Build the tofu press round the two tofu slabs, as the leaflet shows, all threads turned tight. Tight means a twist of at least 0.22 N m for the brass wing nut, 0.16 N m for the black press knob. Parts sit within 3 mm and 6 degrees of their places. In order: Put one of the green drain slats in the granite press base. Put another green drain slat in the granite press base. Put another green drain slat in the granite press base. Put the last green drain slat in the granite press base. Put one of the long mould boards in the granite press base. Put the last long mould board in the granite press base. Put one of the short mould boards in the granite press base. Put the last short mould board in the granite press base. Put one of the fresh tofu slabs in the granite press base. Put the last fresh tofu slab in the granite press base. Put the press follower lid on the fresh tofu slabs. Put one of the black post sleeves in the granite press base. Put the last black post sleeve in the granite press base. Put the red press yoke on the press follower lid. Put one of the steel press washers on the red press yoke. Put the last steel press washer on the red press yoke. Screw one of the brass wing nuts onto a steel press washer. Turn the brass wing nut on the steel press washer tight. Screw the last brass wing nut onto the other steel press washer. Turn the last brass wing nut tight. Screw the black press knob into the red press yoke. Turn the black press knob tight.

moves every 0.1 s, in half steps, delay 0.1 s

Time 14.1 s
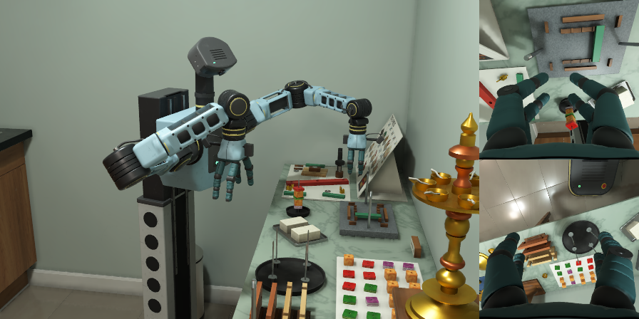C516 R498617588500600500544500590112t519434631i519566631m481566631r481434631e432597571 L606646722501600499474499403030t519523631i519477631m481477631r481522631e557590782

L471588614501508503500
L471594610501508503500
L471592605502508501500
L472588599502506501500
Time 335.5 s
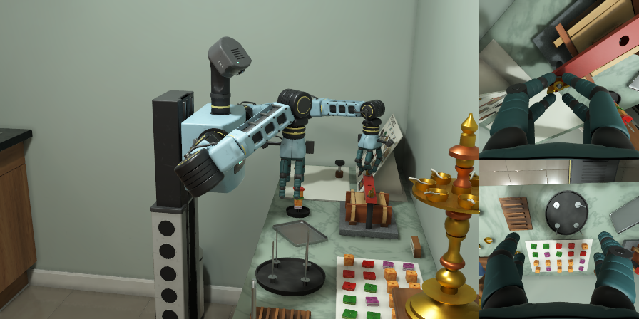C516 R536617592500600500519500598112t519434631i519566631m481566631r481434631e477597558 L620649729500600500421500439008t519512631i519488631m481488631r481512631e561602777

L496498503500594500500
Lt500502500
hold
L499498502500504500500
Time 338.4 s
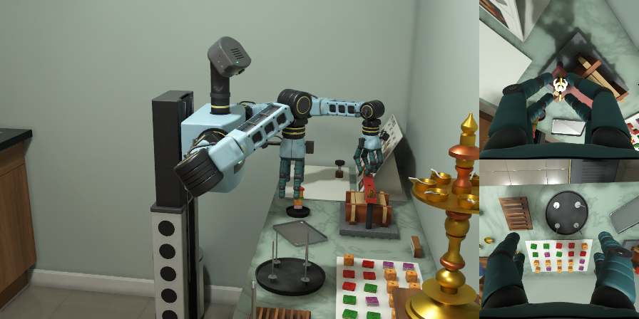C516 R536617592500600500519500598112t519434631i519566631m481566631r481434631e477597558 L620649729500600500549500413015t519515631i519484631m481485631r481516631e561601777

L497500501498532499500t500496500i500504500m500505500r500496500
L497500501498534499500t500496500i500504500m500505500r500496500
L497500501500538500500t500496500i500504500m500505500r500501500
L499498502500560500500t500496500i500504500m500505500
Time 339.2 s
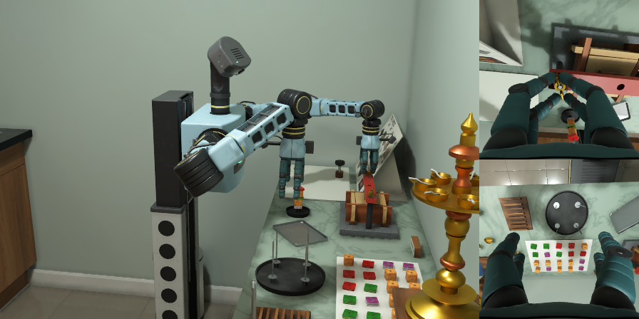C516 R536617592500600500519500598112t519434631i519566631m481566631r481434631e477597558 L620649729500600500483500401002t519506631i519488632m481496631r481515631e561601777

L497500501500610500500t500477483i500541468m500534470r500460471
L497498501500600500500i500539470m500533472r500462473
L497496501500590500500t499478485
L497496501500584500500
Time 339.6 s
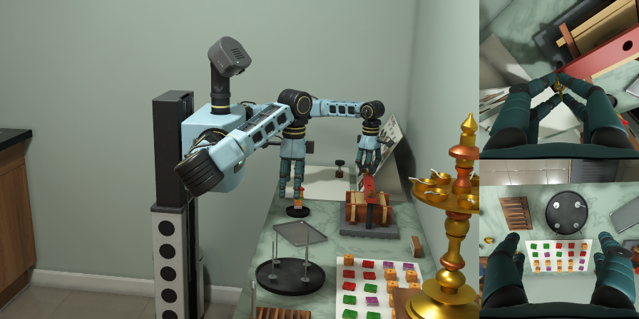C516 R536617592500600500519500598112t519434631i519566631m481566631r481434631e477597558 L620650729500600501428500430000t519504629i519491631m481498629r481511630e561602777

L496496500498580499500
L496496500498578499500
L496496500500578500500e502492497
L496496500500578500500
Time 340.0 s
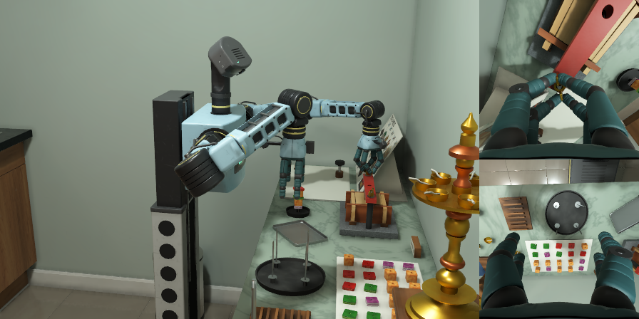C516 R536617592500600500519500598112t519434631i519566631m481566631r481434631e477597558 L620650729500600500404500471000t519504629i519491631m481498629r481511630e561602777

L494496499500580500500
L494496499499580502500
L494496499499578502500
L494496499499562502500t500479487
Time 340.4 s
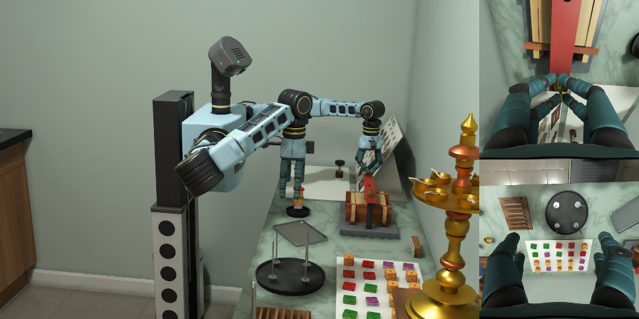C516 R536617592500600500519500598112t519434631i519566631m481566631r481434631e477597558 L620650729500600500401500516000t519504629i519490631m481498629r481512630e561601777

L493496501500546500500
L496498500500488500500
hold
L496498500500478500500
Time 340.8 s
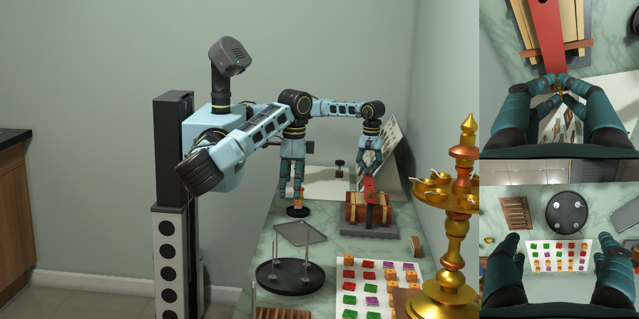C516 R536617592500600500519500598112t519434631i519566631m481566631r481434631e477597558 L620650729500600500405500531000t519504629i519490631m481498629r481511630e561602777

hold
hold
L496498500500508500500
L496498500500514500500
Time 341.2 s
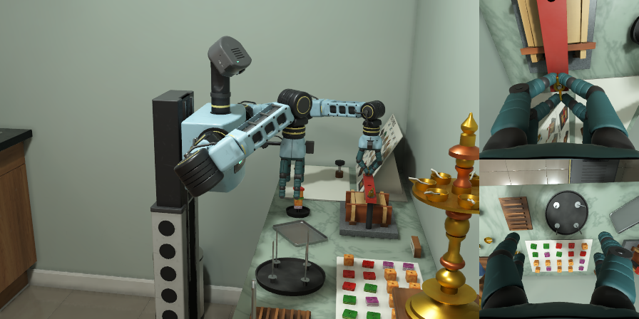C516 R536617592500600500519500598112t519434631i519566631m481566631r481434631e477597558 L620650729500600500404500527000t519504629i519491631m481497629r481510630e561602777

L496498500500514500500
hold
hold
hold
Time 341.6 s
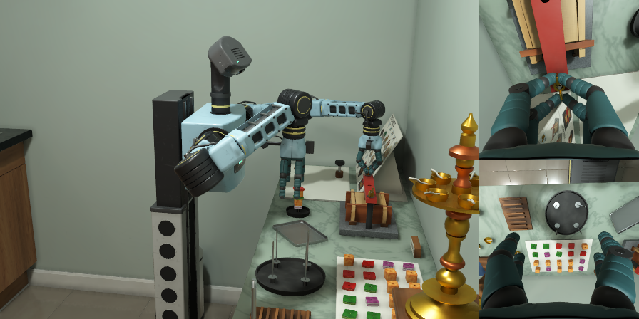C516 R536617592500600500519500598112t519434631i519566631m481566631r481434631e477597558 L620650729500600500406500533000t519504629i519490631m481498629r481511630e561602777

L497498501500500500500
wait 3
Lt499482489i500535476m500529478r500467478
Lt500492496i500516492m500513493r500485493
Lt500501500i500499500m500499500r500501500
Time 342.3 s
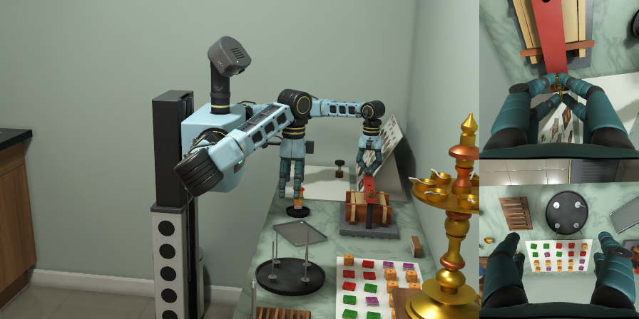C516 R536617592500600500519500598112t519434631i519566631m481566631r481434631e477597558 L620650729500600500405500532000t519504629i519490631m481498629r481511630e561602777

Lt500503500i500497500m500497500r500503500
Lt500504500i500496500m500496500r500504500
Lt500516501i500487500m500482501r500514500
Lt500518501i500483499m500479501r500515500
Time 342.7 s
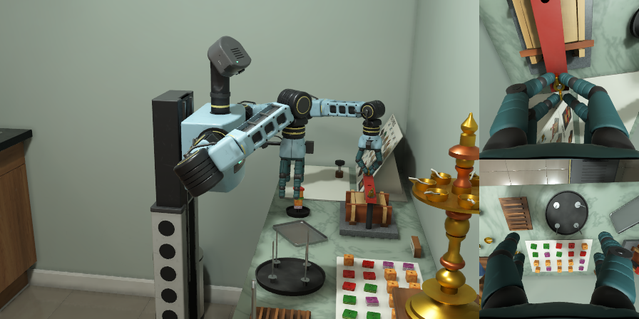C516 R536617592500600500519500598112t519434631i519566631m481566631r481434631e477597558 L620649729500600500406500533006t519508629i519486631m481493630r481515631e561602777

Li500490500m500484501r500509500
Lt499507501r500502500
hold
L497498501
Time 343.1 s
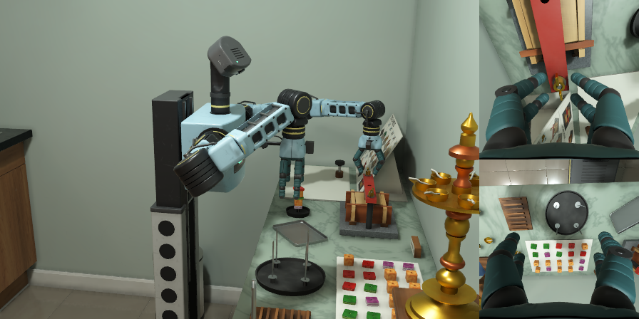C516 R536617592500600500519500598112t519434631i519566631m481566631r481434631e477596558 L620649729500600500406500533035t518525631i519474631m481475631r481526631e561602777

L496476503m500499500
L496450507
L495436538500486500500
L491440577500468500500
L491466614500452500500
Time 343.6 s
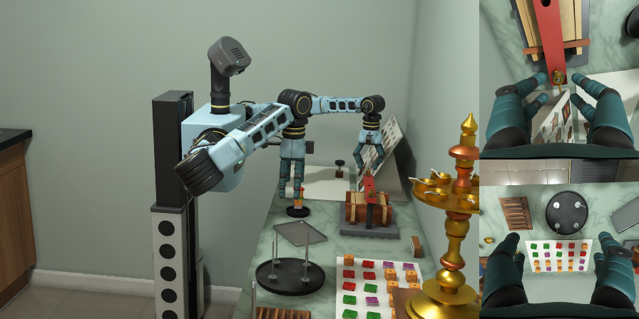C516 R536617592500600500519500598112t519434631i519566631m481566631r481434631e477596558 L620643730500600500405500531035t518526631i519474631m481475631r481525631e561600778

L490496637500442500500
L490522645500438500500
L489534647500438500500
L489538647500438500500
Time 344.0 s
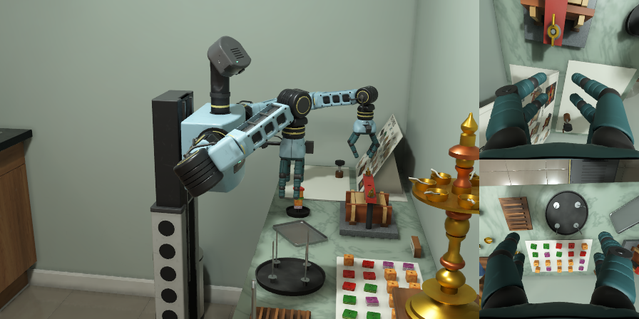C516 R536617592500600500519500598112t519434631i519566631m481566631r481434631e477597558 L619640751500600500400500500035t518526631i519474631m481475631r481525631e553600788

L489538647502438501500
L489538647502438501500
L487538646502438501500
L488538644502438501500
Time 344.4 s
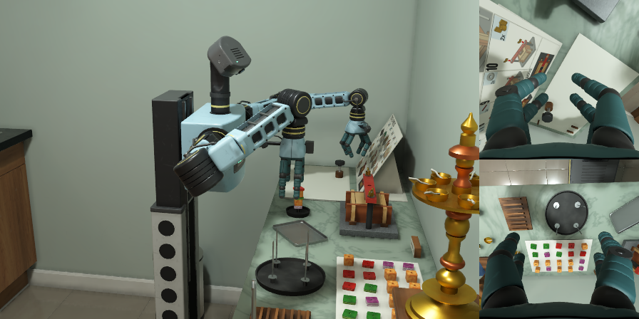C516 R536617592500600500519500598112t519434631i519566631m481566631r481434631e477596558 L617647777500600499407500464035t518526631i519474631m481475631r481525631e544603797

L490538645503438499500
L489536643503440499500
L489536638501442498500
L489530618501450498500
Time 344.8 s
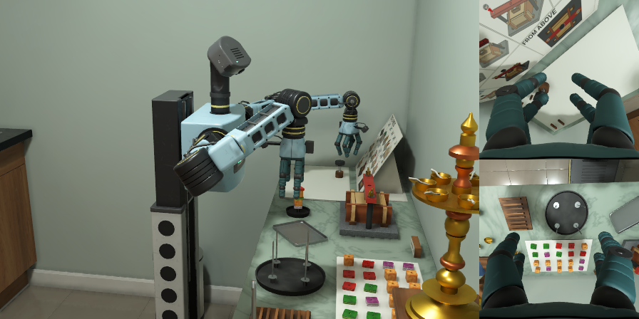C516 R536617592500600500519500598112t519434631i519566631m481566631r481434631e477596558 L615654802499600500426499433035t518526631i519474631m481475631r481525631e539605800

L491524594501460498500
L495514559503474499500
hold
hold
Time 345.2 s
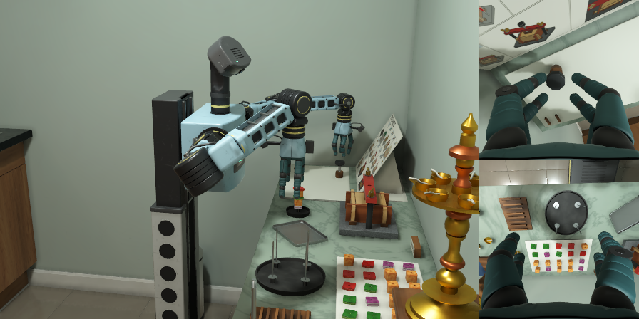C516 R536617592500600500519500598112t519434631i519566631m481566631r481434631e477596558 L613659820500600499446499416035t518526631i519474631m481475631r481525631e539606800

hold
hold
hold
hold
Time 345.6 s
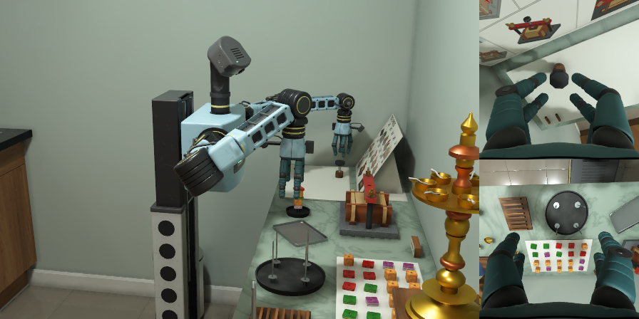C516 R536617592500600500519500598112t519434631i519566631m481566631r481434631e477596558 L613659821500600500448500415035t518526631i519474631m481475631r481525631e540606800

hold
L499498497
hold
L499498497
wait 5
L493512501500502500500
L491528504500504500500
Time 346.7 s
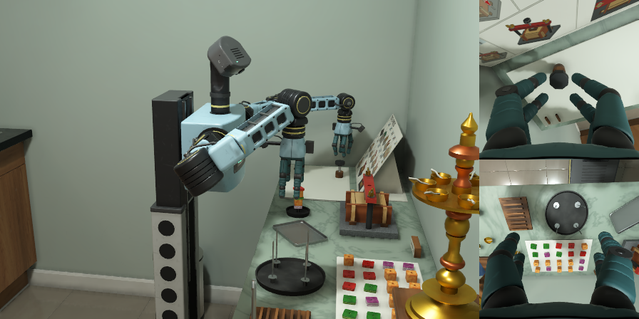C516 R536617592500600500519500598112t519434631i519566631m481566631r481434631e477596558 L614659820500600500448500415035t518526631i519474631m481475631r481525631e540606799

L488540505
L492544502500504500500
L495542502
L497536501
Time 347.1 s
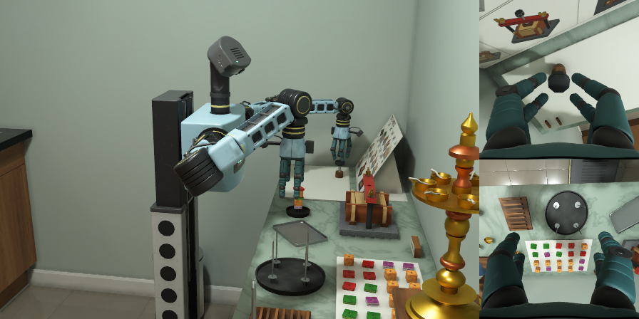C516 R536617592500600500519500598112t519434631i519566631m481566631r481434631e477596558 L612665821500600500446500416035t518526631i519474631m481475631r481525631e539607800

L497524501
Le504494500
hold
L498498499
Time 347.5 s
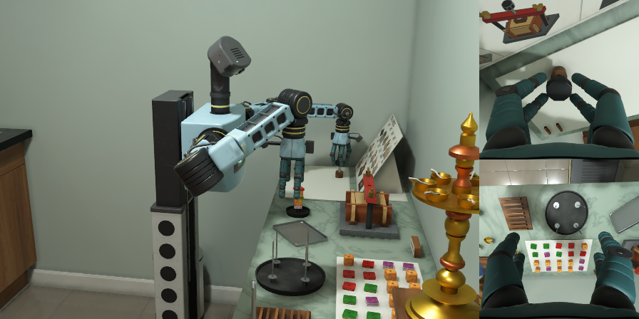C516 R536617592500600500519500598112t519434631i519566631m481566631r481434631e477596558 L612670821499600500445500416035t518526631i519474631m481475631r481525631e539608800

hold
hold
hold
Lt500489500i500511500m500511500r500489500
Lt500492498i500511497m500511497r500490497
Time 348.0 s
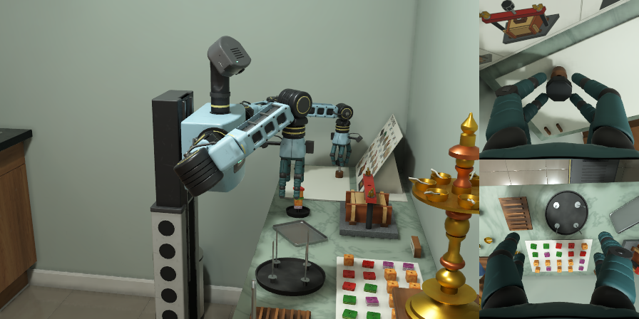C516 R536617592500600500519500598112t519434631i519566631m481566631r481434631e477596558 L612670821500600500445500416035t518525631i519474631m481475631r481525631e539607800

Lt500496500i500504500m500504500r500497500
Lt500497499i500503499m500504499r500497499
Lt500486495i500519493m500520493r500480493
Lt500476489i500534482m500535482r500465482
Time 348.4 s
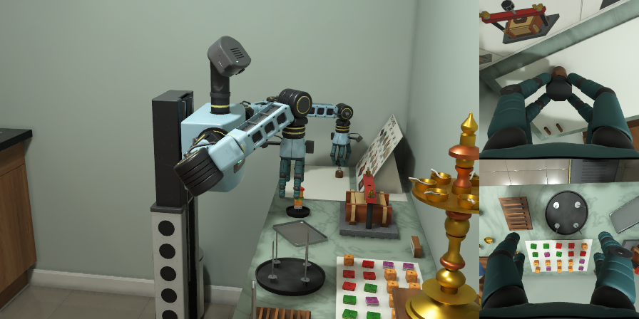C516 R536617592500600500519500598112t519434631i519566631m481566631r481434631e477596558 L612670821500600500445500416022t518519631i519481631m481480631r481520631e539608800

Lt500472485i500539475m500541474r500459475
Lt500479490i500531482m500534480r500467481
Lt500483493i500527486m500530484r500471485
hold
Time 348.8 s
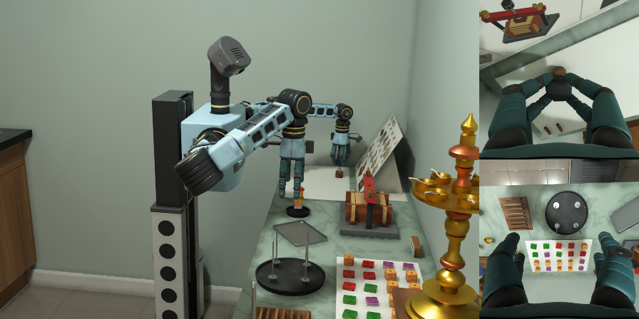C516 R536617592500600500519500598112t519434631i519566631m481566631r481434631e477596558 L612670821500600500445500416015t519515629i519484630m481482631r481518630e539608800

hold
L497468498
L498438492500496500500
L497410469500480500500
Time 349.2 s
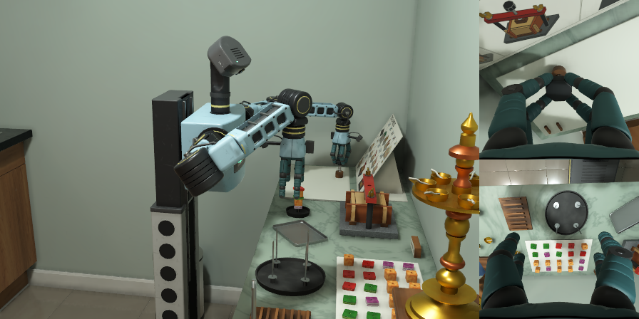C516 R536617592500600500519500598112t519434631i519566631m481566631r481434631e477596558 L612668821499600500445500416015t520515630i519484630m481482631r481518630e539607800

L497400439500460500500t499482492i500529484m500532482r500469483
L499408408500440500500t499480490i500533481m500536479r500465480
L500422385500426500500t499477488i500536477m500539475r500462476
L500436374498418499500i500537476m500540474r500461475
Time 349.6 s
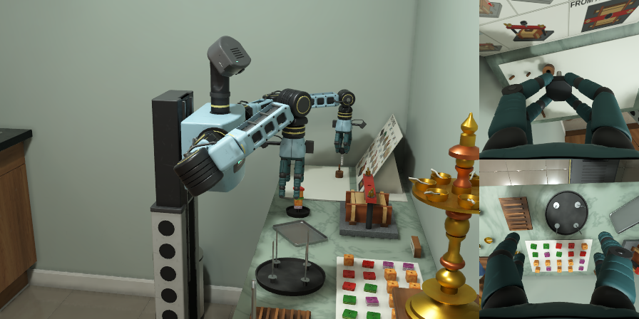C516 R536617592500600500519500598112t519434631i519566631m481566631r481434631e477596558 L613652811500600500467500406015t519515629i519484630m481482631r481518630e537604801

L498442368498414499500t499477488
L498444368497412501500
L498442368497412501500
L498444368497414501500
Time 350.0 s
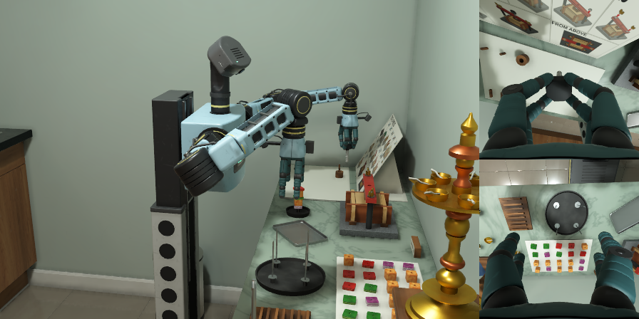C516 R536617592500600500519500598112t519434631i519566631m481566631r481434631e477596558 L613642789500600500517500401014t519514629i519484630m481482631r481518630e538602801

L498444368499414502500
L498444368499414502500
L498444368499414502500e551470453
L498446368498414499500
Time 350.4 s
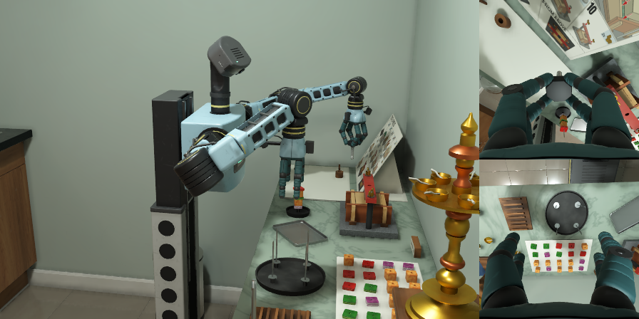C516 R536617592500600500519500598112t519434631i519566631m481566631r481434631e477596558 L614633766500600500563500422014t519514629i519484630m481482631r481518630e545600796

L498448368498414499500i501537476m501540473r501461474
L499456371498414499500
L499468371499414502500
L499482371499412502500
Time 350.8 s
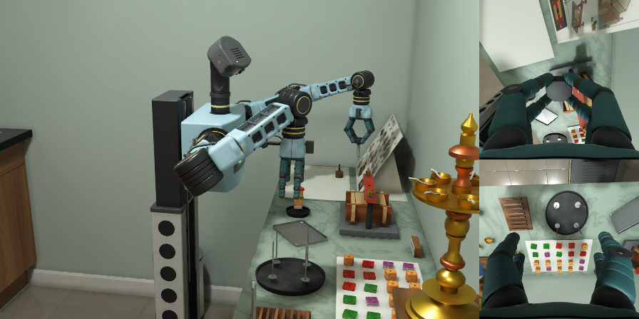C516 R536617592500600500519500598112t519434631i519566631m481566631r481434631e477596558 L614625744501600500593499463014t519514629i519484630m481482630r481518630e553595787

L499492371497412501500
L499500371498414499500i501537477m501540474r501461474
L498508373498414499500i501537477m501540474r501461474
L499524375498416499500i501537477m501540474r501461474
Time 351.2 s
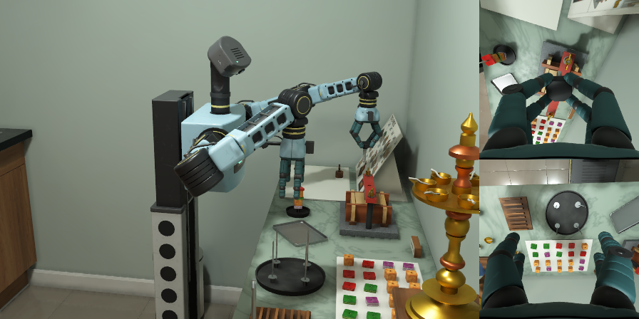C516 R536617592500600500519500598112t519434631i519566631m481566631r481434631e477596558 L614623721500600500599500513014t519514629i519484630m481482630r481518630e561592774

L498542384498422499500i501537477m501540474r501461474
L499556415498442499500i501537477m501540474r501461474
L499560449498464499500t498478489i501537477m501540474r501461474
L498544478498482499500i501537477m501540474r501461474
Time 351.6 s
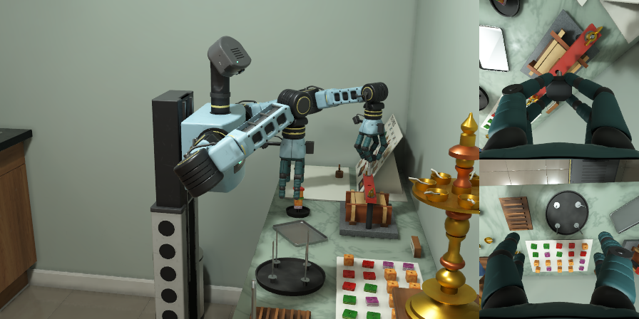C516 R536617591500600500519500598112t519434631i519566631m481566631r481434631e477596558 L615631702501600500585500553014t519514629i519484630m481482630r481518630e567593761

Li501537476m501540473r501461474
Li501536476m501540473r501461474
L498500503t499482492i502530483m502534480r502467481
Lt499485494i502526487m502530484r502471485
Li502526486m502531483r502470484
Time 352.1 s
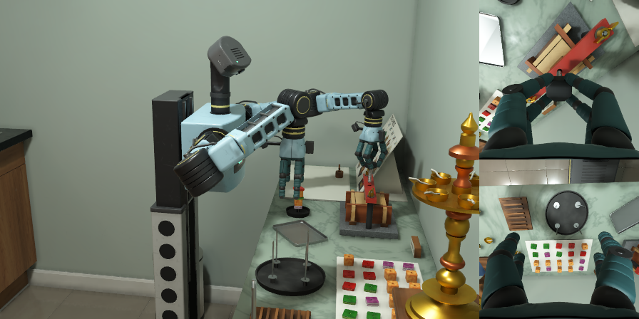C516 R536617592500600500519500598112t519434631i519566631m481566631r481434631e477597558 L615635701501600500582500557014t519515629i519484630m481482630r481518630e568595760

Li502526487m502531484r502470484
L498498503i502526487m502531484r502470484
L497498505i502526487m502531484r502470484
Li502526487m502531484r502470484
L497500505i502527486m502531483r502470484
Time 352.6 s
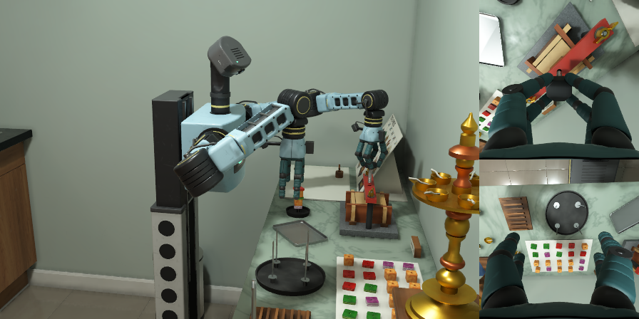C516 R536617592500600500519500598112t519434631i519566631m481566631r481434631e477596558 L615635701501600499582500557015t519515630i519484630m481482631r481518630e567595760

L498500503i502527487m502531483r502470484
Li502526487m502531483r502470484
Li502526487m502531483r502470484
Li502527486m502531483r502470484
Li502527486m502531483r502470484
Li502527486m502531483r502470483
Li502527486m502531483r502470483
Li502527486m502531483r502470483
Li502527486m502531483r502470483
Li502527486m502531483r502470483
Li502527486m502531483r502470483
Li503526486m502531483r502470483
Lt498485494i503526486m502531483r502470483
L499500502502500501500i503527486m502531483r502470483
L500502500i503526487m503531483r503470484
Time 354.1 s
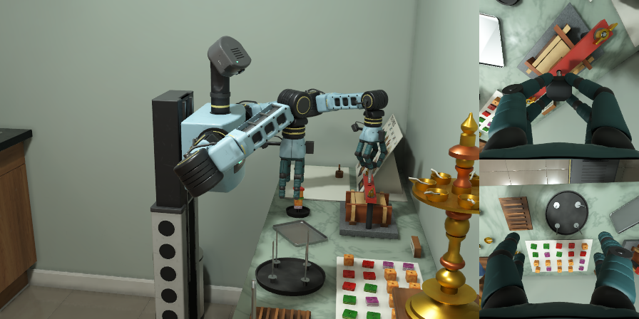C516 R536617592500600500519500598112t519434631i519566631m481566631r481434631e477596558 L615635701501600499582500557015t519515630i519484630m481482631r481518630e567595761

L500506500501500503500i503526487m503531483r503470484
L499508502i503526487m503531483r503470484
L498510503i503526487m503531483r503470484
L498510503t499482492i503530483m502535479r502466480
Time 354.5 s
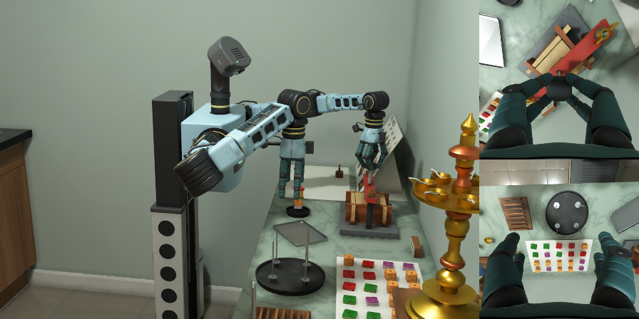C516 R536617591500600500519500598112t519434631i519566631m481566631r481434631e477596558 L615636701499600500582500557015t519515630i519484630m481482631r481518630e568595760

L499512502t499479491i502533480m502538476r502463477
L499510502t499477489i502536477m502541472r502460473
Li502536477m502540472r502460473
L498504503i502536477m502540473r502461474
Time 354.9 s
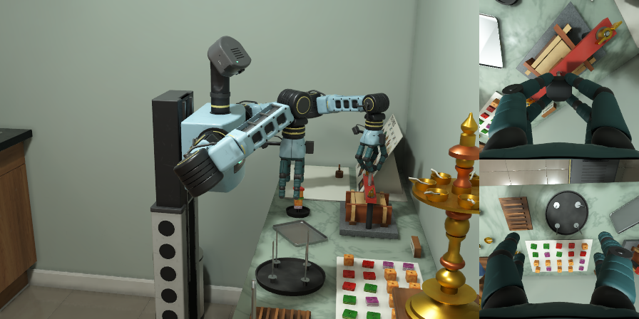C516 R536617592500600500519500598112t519434631i519566631m481566631r481434631e477596558 L615638701499600500582501557014t519515630i519484630m481482630r481518630e568596760

Li502536477m502540473r502461474
Li502536477m502540473r502461474
L498498503i503536477m502540473r502461474
Li503536477m502540473r502461474
Li503536477m502540473r502461474
Li503536477m502540473r502461474
Li503536477m502540473r502461474
Li503536477m503540473r503461474
L498500503500508500500i503536477m503540473r503461474
L498500503500526500500t498478489i503536477m503540473r503461473
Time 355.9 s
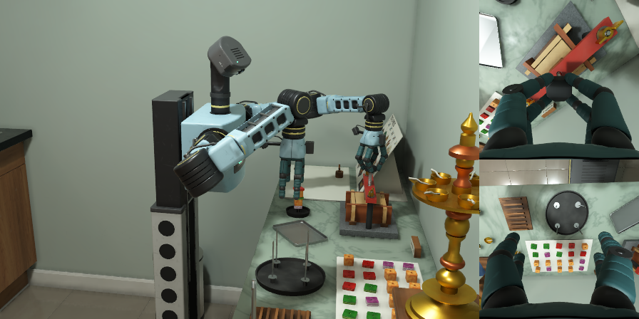C516 R536617591500600500519500598112t519434631i519566631m481566631r481434631e477597558 L615638701500600500582500557014t519515630i519484630m481482630r481518630e568596760

L498500503500552500500i503536477m503540473r503461473
L498500503500582500500i503536477m503540473r503461473
L498498503500604500500i503536477m503540472r503461473
L498498503500616500500i503536477m503540472r503461473
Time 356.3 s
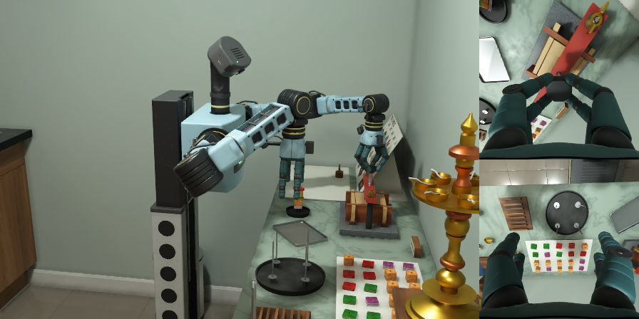C516 R536617591500600500519500598112t519434631i519566631m481566631r481434631e477596558 L615638701500600500596500527014t519515630i519484630m481482630r481518630e568597760

L498498503500604500500i503536477m503540472r503461473
L496498503500568500500i503536477m503540472r503461473
L496498503500532500500i503536477m503540472r503461473
Li503536477m503540472r503461473
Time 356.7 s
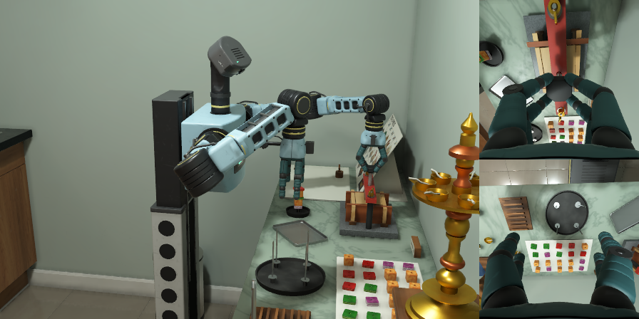C516 R536617591500600500519500598112t519434631i519566631m481566631r481434631e477597558 L615639701500600500596500473014t519515630i519485630m481482630r481518630e568597760

Li503536477m503540472r503461473
Li503536477m503540472r503460473
Lt499481491i502532482m502535478r502465479
Lt499492497i501514494m501516493r501484493
Lt500501500i500499500m500499500r500501500
Lt500503500i500497500m500497500r500503500
Lt500503500i500496500m500496500r500503500
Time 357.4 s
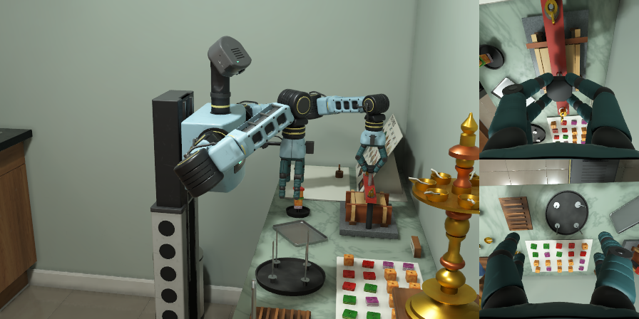C516 R536617592500600500519500598112t519434631i519566631m481566631r481434631e477597558 L615639701500600500596500471017t519517630i519484630m481481630r481519630e568597760

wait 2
Lt500501500m500501500
Lm500501500
L501498503t499501500
L503498502
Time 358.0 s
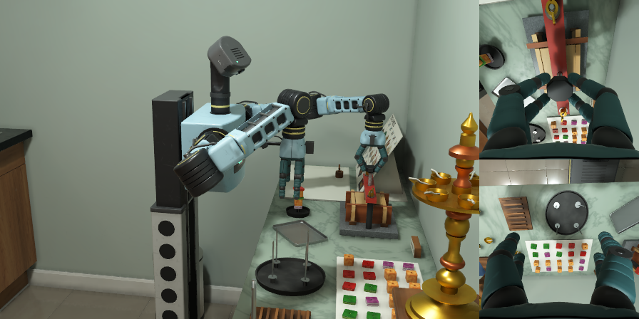C516 R536617592500600500519500598112t519434631i519566631m481566631r481434631e477596558 L615638701499600500596501471024t519520630i519480630m481478630r481523630e568597760

L509498508
L515498518r500499500
L521500532
L523502545501500498500t501499500m500504499
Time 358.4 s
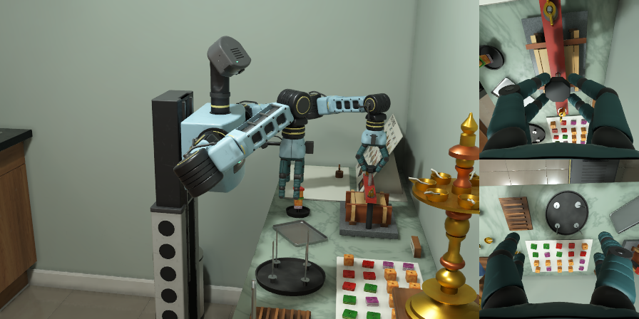C516 R536617591500600500519500598112t519434631i519566631m481566631r481434631e477596558 L616638702499600500596501471025t518521630i519480630m481475631r481522630e568597759

L522502556m500508498r500499500
L516504557m500513498
L501502547m500514497
L484500528t500501500
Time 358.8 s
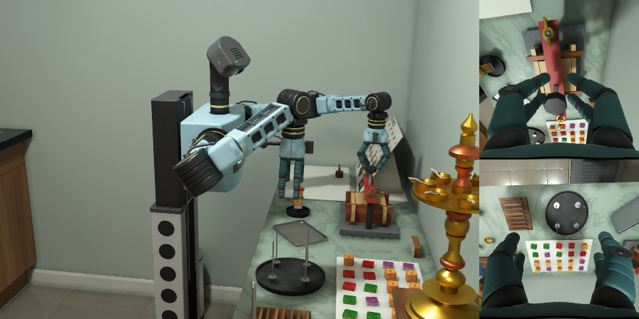C516 R536617592500600500519500598112t519434631i519566631m481566631r481434631e477596558 L620638710500600500596500471024t519520630i519480630m481474631r481522630e567597763

L472498509t500502500i500498500m500499500r500501500
L468498496t499503500m500496501
L472500477t499503501i500498501m500495502r500502501
L478500462i500498501m500497501
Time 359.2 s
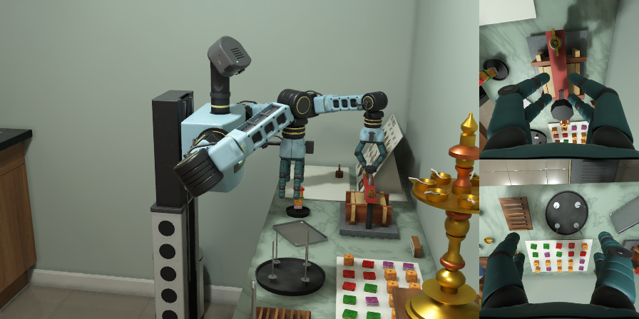C516 R536617592500600500519500598112t519434631i519566631m481566631r481434631e477597558 L617639712500600501596500471027t519521630i519478630m481480630r481522630e565598768

L478502449
L475502438
L470502435r500490499
L472504439r500485498
